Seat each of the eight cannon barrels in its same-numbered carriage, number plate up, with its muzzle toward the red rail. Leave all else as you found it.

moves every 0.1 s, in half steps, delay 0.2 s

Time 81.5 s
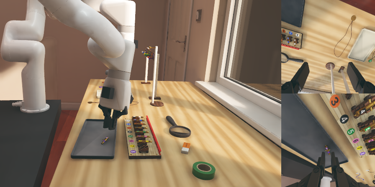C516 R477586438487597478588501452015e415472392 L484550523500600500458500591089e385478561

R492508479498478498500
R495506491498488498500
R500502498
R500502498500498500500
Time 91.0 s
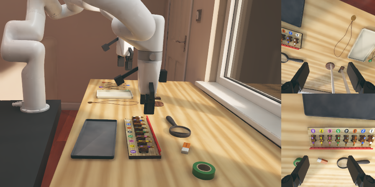C516 R508567434500600500488500599089e429465375 L484550523500600500458500591089e385478561

hold
hold
hold
hold
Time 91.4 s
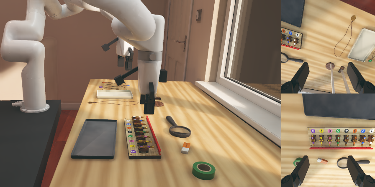C516 R508567434500600500488500599089e429465375 L484550523500600500458500591089e385478561

done
